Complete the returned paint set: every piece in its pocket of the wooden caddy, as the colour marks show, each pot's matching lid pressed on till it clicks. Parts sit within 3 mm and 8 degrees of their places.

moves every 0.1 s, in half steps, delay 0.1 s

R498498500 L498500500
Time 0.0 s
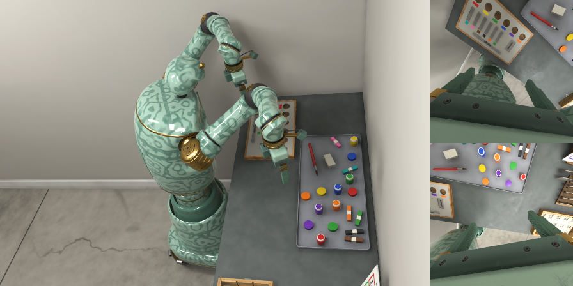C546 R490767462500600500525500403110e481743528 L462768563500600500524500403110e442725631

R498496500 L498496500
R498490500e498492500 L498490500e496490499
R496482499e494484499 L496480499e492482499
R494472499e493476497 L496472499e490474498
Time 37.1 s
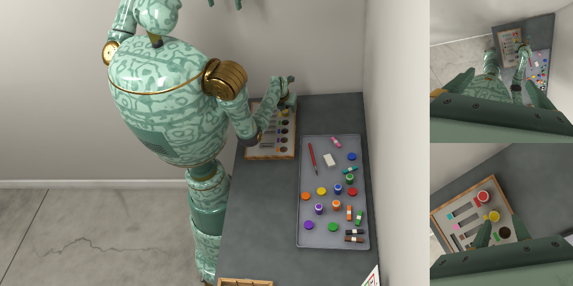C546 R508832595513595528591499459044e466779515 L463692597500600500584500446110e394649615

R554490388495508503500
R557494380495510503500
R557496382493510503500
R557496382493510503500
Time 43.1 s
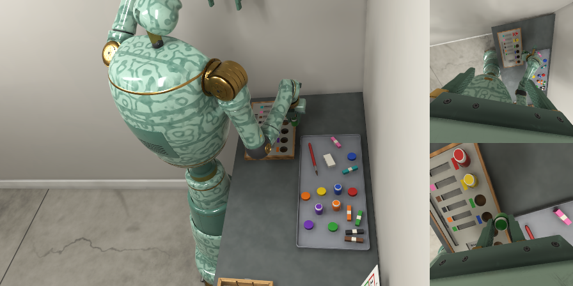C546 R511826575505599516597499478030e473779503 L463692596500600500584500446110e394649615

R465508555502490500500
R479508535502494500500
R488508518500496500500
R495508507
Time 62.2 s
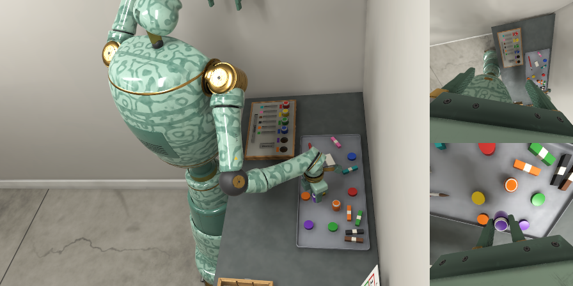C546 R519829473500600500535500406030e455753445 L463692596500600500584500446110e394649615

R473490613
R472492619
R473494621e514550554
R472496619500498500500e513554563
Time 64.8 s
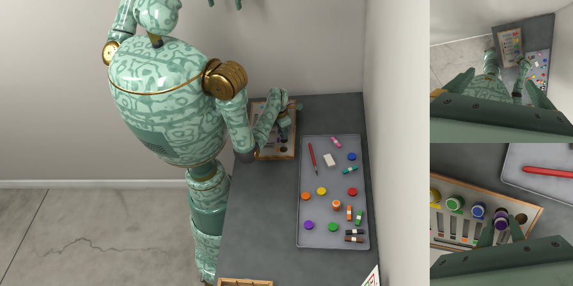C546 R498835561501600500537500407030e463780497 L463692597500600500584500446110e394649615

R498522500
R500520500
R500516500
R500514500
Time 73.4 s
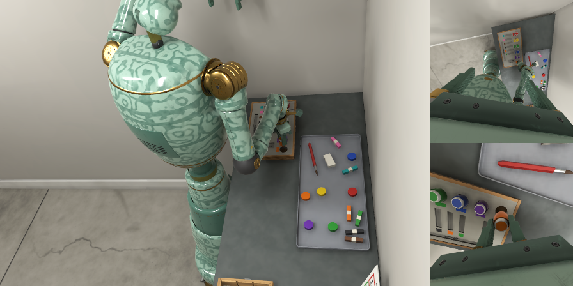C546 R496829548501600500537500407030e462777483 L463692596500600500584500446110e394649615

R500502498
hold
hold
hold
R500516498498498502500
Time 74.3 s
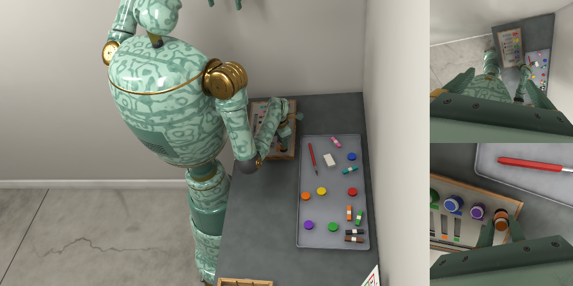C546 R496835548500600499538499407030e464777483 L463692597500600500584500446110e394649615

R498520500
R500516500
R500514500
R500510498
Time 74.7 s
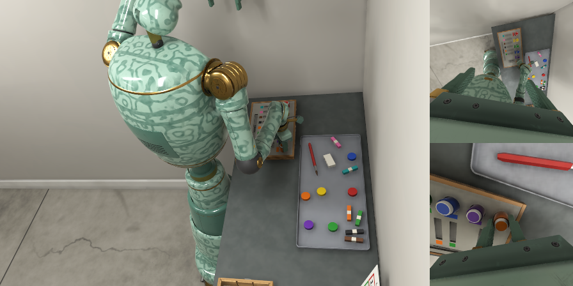C546 R496840548500600499538499407030e465777483 L463692596500600500584500446110e394649615

R498506498
R498504500
hold
hold
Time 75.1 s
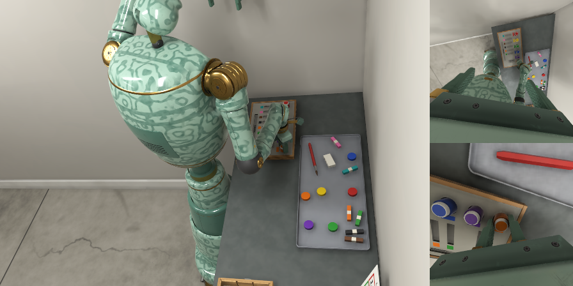C546 R496842548501600499538499407030e465777483 L463691596500600500584500446110e394649615

hold
R500500500
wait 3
R500500500500500500510
R500500500500500500509
hold
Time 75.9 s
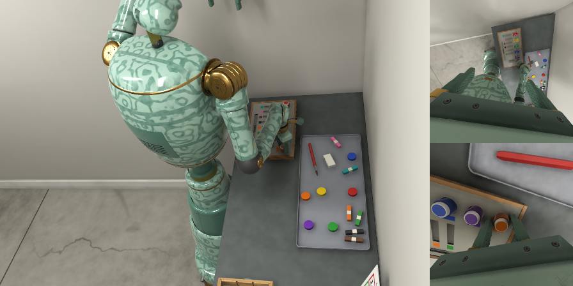C546 R496842548500600499538499407040e465777483 L463692596500600500584500446110e394649615

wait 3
R500494500
R500486500
R498476500
R502470498
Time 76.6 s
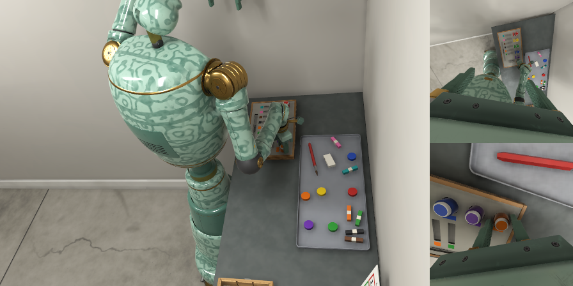C546 R496841548500600499538499407039e465777483 L463692596500600500584500446110e394649615

R516472491500502500500
R532478482500502500486
R555484466500502500500
R574488455500504500500
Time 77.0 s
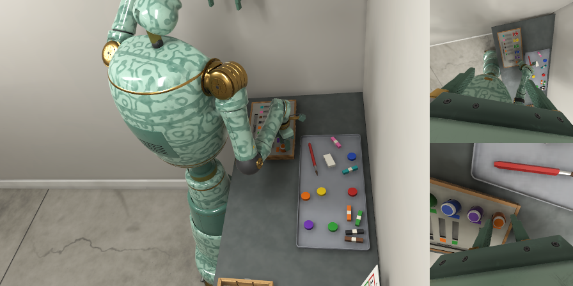C546 R499835546500600499537499407038e465777482 L463692597500600500584500446110e394649615

R590492444
R601494438500504500500
R606496434500506500500
R608498435500506500500
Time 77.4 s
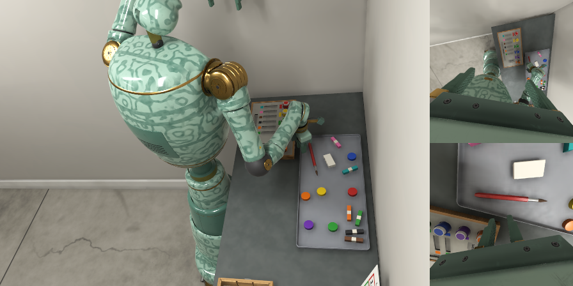C546 R518833535500600499535499406025e474774476 L463692596500600500584500446110e394649615

R608500435500504498500
R606504436500504498500
R597508441500504498500
R585512447500504500500
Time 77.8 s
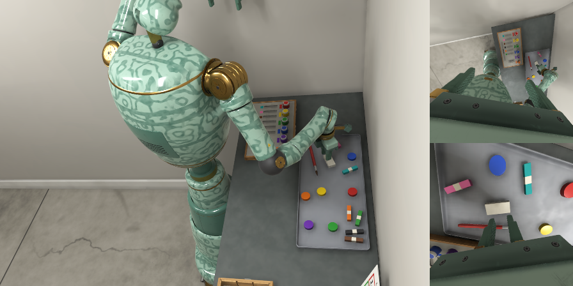C546 R540833521500600500531500405025e486769473 L463692596500600500584500446110e394649615

R569514458500504500500
R551516467
R532518480
R519520487
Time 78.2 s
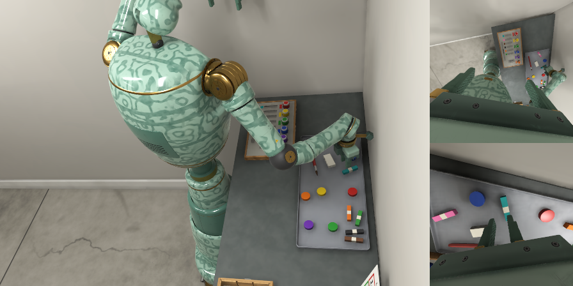C546 R554836513499600500529501404025e495766474 L463692596500600500584500446110e394649615

R507516493
R502510498498502498500
hold
hold
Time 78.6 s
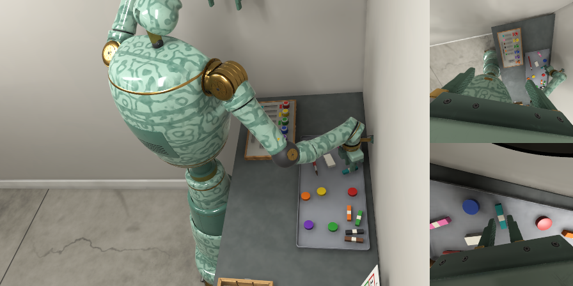C546 R558840510500600500528500404025e497766476 L463692596500600500584500446110e394649615

R498500500
hold
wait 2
R500508500500498500500
R500518500500496500500
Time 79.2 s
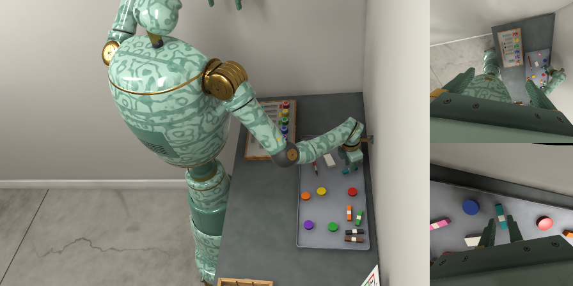C546 R558840510500600500528500404025e496766476 L463692596500600500584500446110e394649615

R500520500
R498516500
R498510500
R500504500
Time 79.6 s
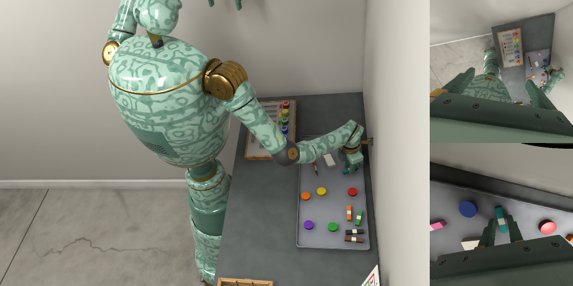C546 R558844510500600499530500404025e497766478 L463692596500600500584500446110e394649615

hold
hold
R500500500500498500482
hold
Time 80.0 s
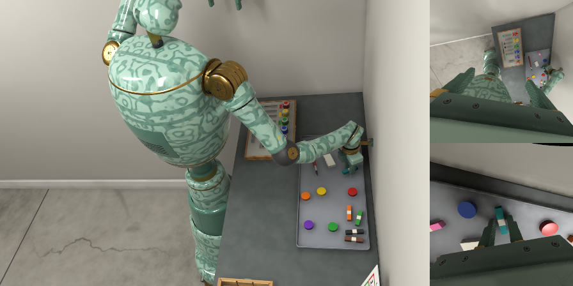C546 R558845510500600500530500404025e497767478 L463692596500600500584500446110e394649615

hold
hold
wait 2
R498494498
R498488498
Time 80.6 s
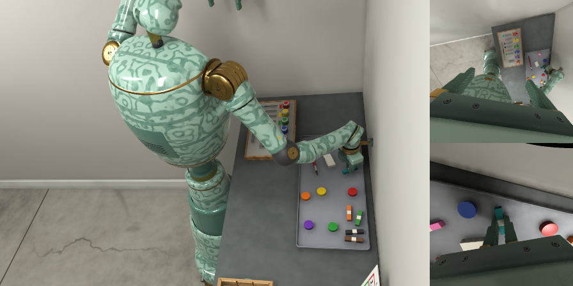C546 R558845510500600500530500405013e497766478 L463692596500600500584500446110e394649615

R500478500
R497472504
R489462516502490500500
R478456532502476500500
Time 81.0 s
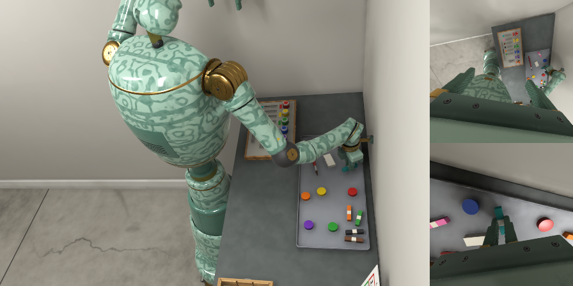C546 R558840511500600500531500405013e497766476 L463692596500600500584500446110e394649615

R463458556500460500500e492504499
R450468574500446502500
R440474593500434502500
R432478603502426502500
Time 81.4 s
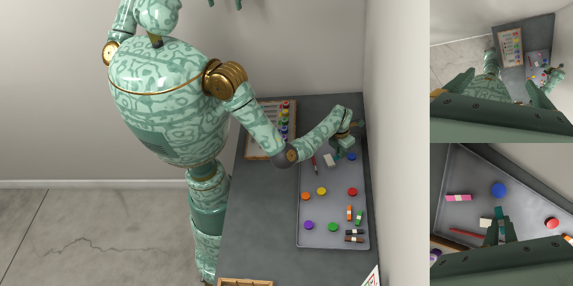C546 R551833521500600500555500416013e495766475 L463692596500600500584500446110e394649615

R429484609502424502500
R426488610502422502500
R427492608502422500500e503516560
R427494608502422500500e500518567
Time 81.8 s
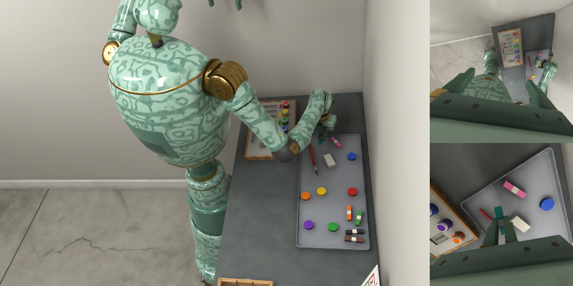C546 R534829546500600499593500464013e497768482 L463691596500600500584500446110e394649615

R429496609502422500500e500516575
R429498607502422502500
R429500607502424502500
R427502608502422500500
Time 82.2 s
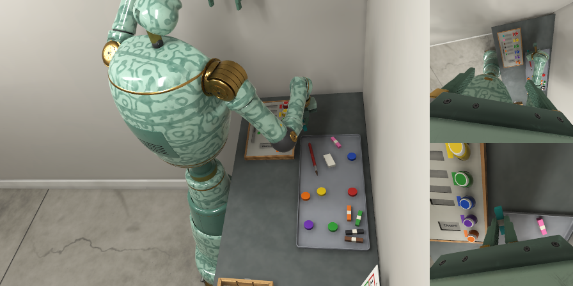C546 R520828569499600499598501520013e497771498 L463692596500600500584500446110e394649615

R427502608502422500500
R429502607502424500500
R429502607502424500500
R429504607502424498500
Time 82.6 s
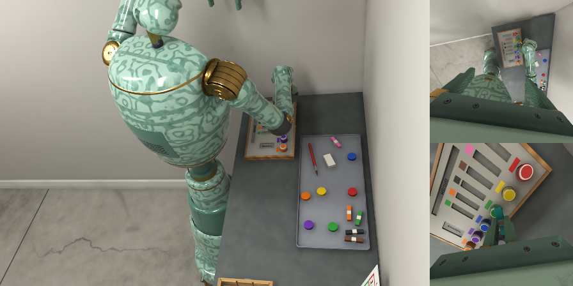C546 R505829591500600498572501570013e495771518 L463692597500600500584500446110e394649615

R435504598502430498500
R441506587502438500500
R453506568502450500500
R466506551502462500500
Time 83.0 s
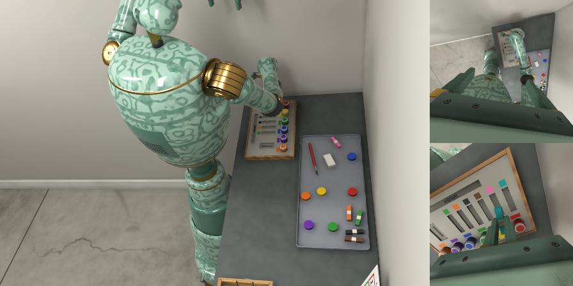C546 R491831611501600498530502595013e490766538 L463692597500600500584500446110e394649615

R478506532502474500500
R486508518502486500500
R493510507
R500508502
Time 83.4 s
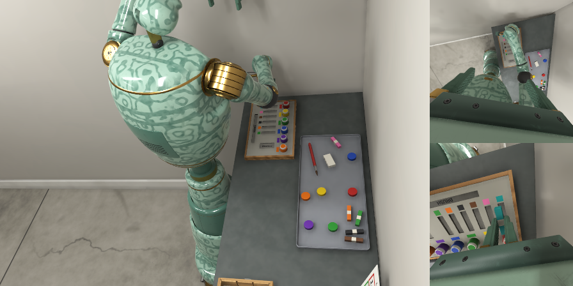C546 R487832617501600499514501599013e487762547 L463692597500600500584500446110e394649615

R500504500500500500500
hold
hold
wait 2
R504500501
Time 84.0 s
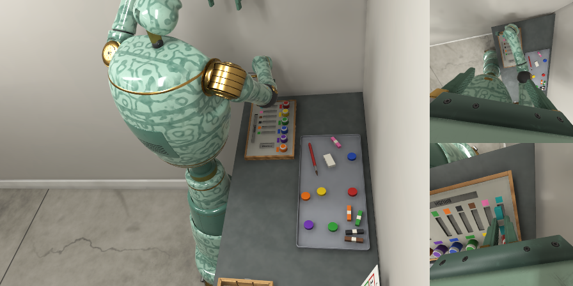C546 R487833618501600499514501599013e486762548 L463692597500600500584500446110e394649615

R506500501500500498500
R508498501
R506502501
R504514501
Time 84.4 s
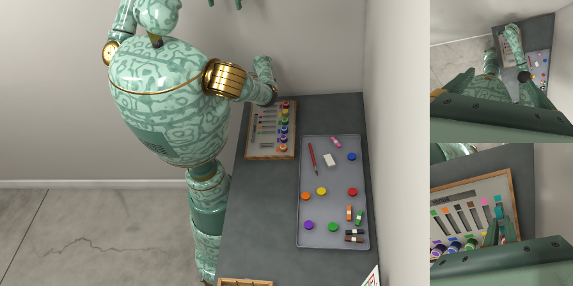C546 R488833618502600499514501599013e486762548 L463692597500600500584500446110e394649615

R500526500
R498530500502500498500
R498526500
R500520498
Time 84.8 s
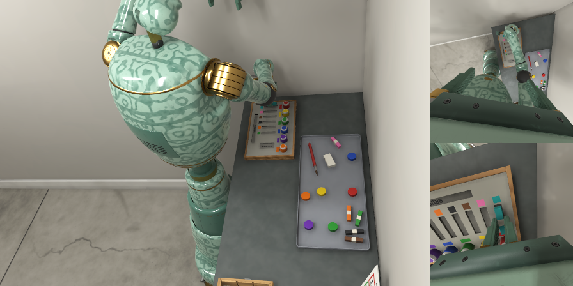C546 R489839618502600499514500599013e485761550 L463692597500600500584500446110e394649615

R500514500
R500508500
R500504500
hold
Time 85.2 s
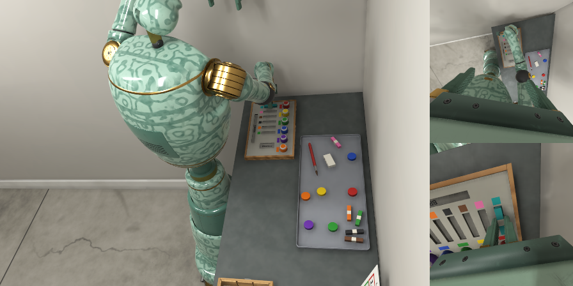C546 R489842618502600500514500599013e484761551 L463692597500600500584500446110e394649615

R498500500
hold
hold
R500498500500500500510
R500498500500500500508
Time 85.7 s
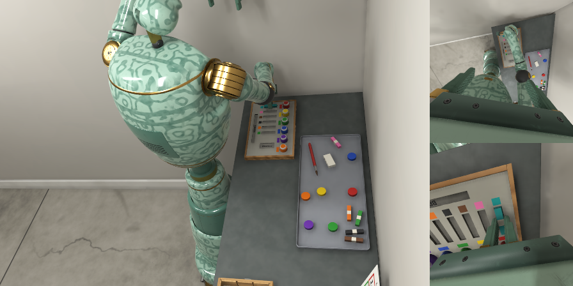C546 R489842618503600500514500599013e484761551 L463692597500600500584500446110e394649615

hold
hold
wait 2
R500490498
R503480496500502500500
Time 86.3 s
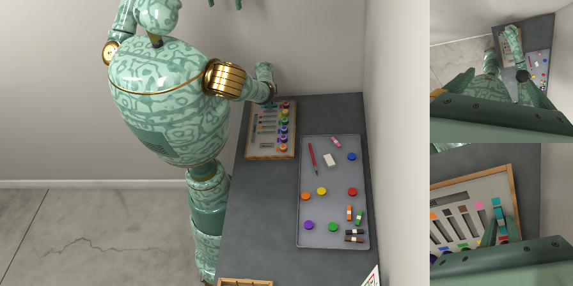C546 R489842618503600500514500599021e484761551 L463692597500600500584500446110e394649615

R511474486500506500500
R524474472500512502505
R541478453500520502500
R556482437498526502500
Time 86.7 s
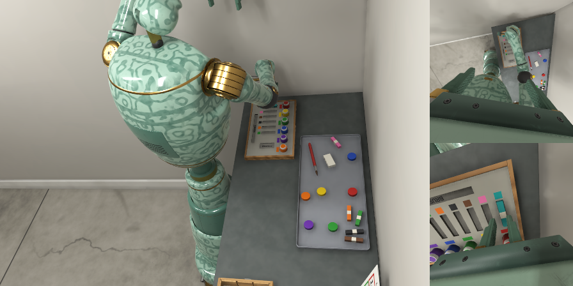C546 R491837616502600500518500598026e487763546 L463692597500600500584500446110e394649615

R569486423498532500500
R577490415500538500500
R580492411500540502500
R580494409500538502500
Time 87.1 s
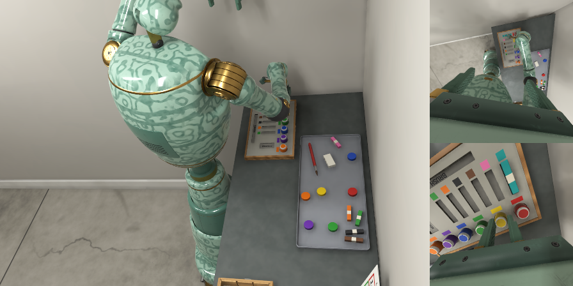C546 R505834601502600500540500592026e496767530 L463692597500600500584500446110e394649615

R580498409498538500500
R580500411498538500500
R580502411500538502500
R578504411500538502500
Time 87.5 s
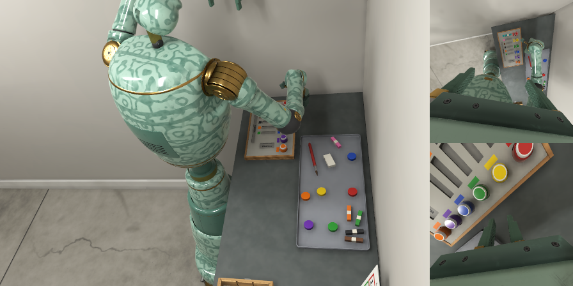C546 R522833582501600499564500577026e504767513 L463692596500600500584500446110e394649615

R580506411500538500500e518488436
R577506413500538500500
R572510420500536500500
R564512431500530500500
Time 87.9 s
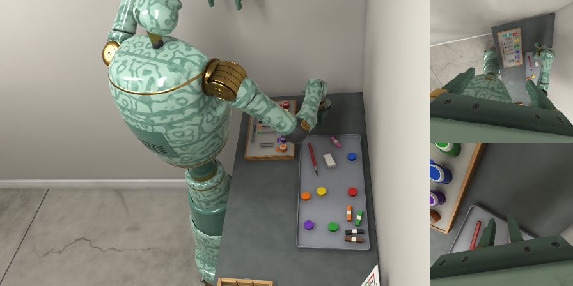C546 R538834563500600500582500557026e509764499 L463692596500600500584500446110e394649615

R551514442500524500500
R539514456500518500500
R524514470498512500500
R514514482498508498500
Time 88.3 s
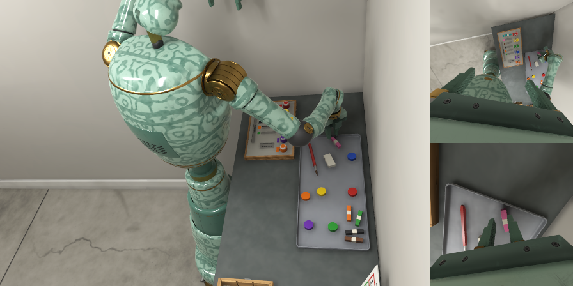C546 R550837551499600500592500540026e511762493 L463692596500600500584500446110e394649615

R505512493500504498500
R500510498
R500506502
hold
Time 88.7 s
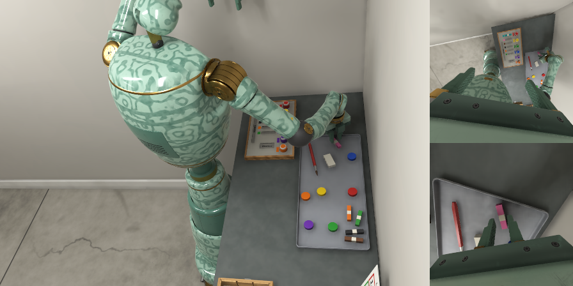C546 R552839548500600500593500537026e511762493 L463692597500600500584500446110e394649615

hold
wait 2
R500508498500498500500
R502516498
R500518500
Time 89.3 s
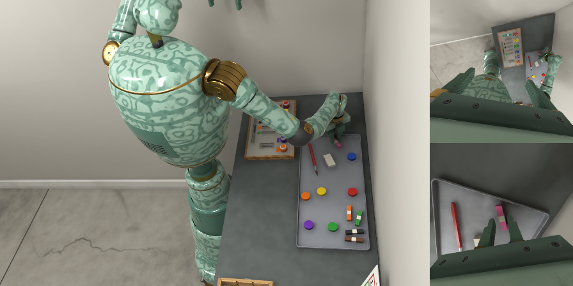C546 R552840549500600500593500537026e511762493 L463692596500600500584500446110e394649615

R500516500
R500510500
R500504500
hold
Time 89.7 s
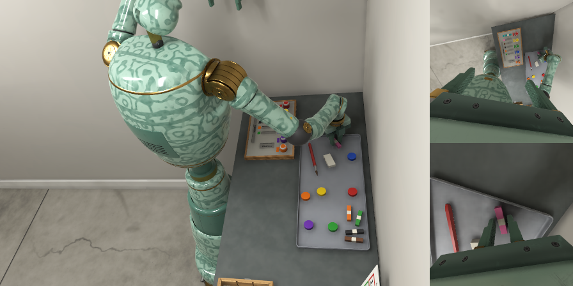C546 R552844549500600500593500538026e510763495 L463692596500600500584500446110e394649615

hold
R500498500500500500482
hold
hold
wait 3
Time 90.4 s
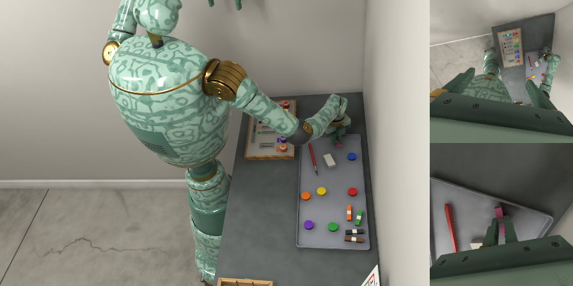C546 R552844549500600500593500538013e510763495 L463692596500600500584500446110e394649615

hold
R498500500500500500495
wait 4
R500494500
R500488500
R500480500
R498472502500498500500
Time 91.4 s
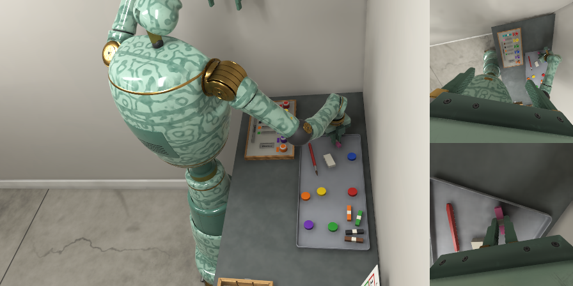C546 R552843549500600500593500538013e510763495 L463692597500600500584500446110e394649615

R486458512500494500500
R471448527500486500500
R451450546500478502500
R433458563500470502500
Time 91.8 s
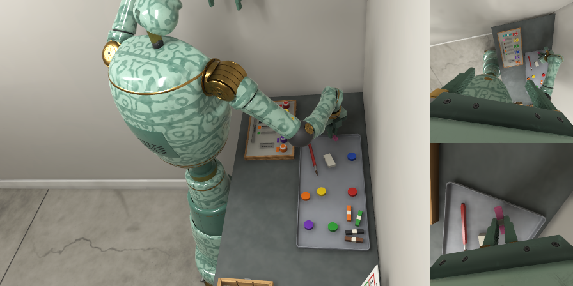C546 R549835551501600500591499542013e511761492 L463692596500600500584500446110e394649615

R419472576500462500500e485518538
R409480585500458500500e478524551
R406486588500456500500e476522563
R406490590500456500500
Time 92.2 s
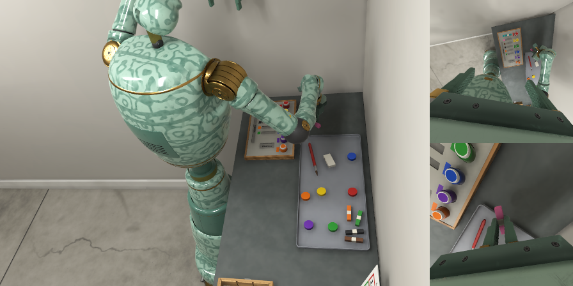C546 R533829567500600500577500564013e509764499 L463692596500600500584500446110e394649615

R404496590500456500500
R404500590502458500500
R406504588502458500500
R408504589502458500500
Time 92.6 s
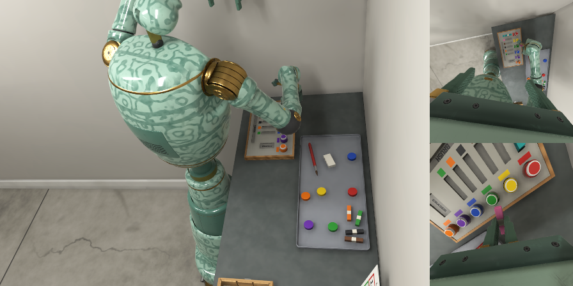C546 R511828588501600499550500587013e503767514 L463692597500600500584500446110e394649615

R414506581500460500500
R424506571500464500500
R439506556502472500500
R453506544502478500500
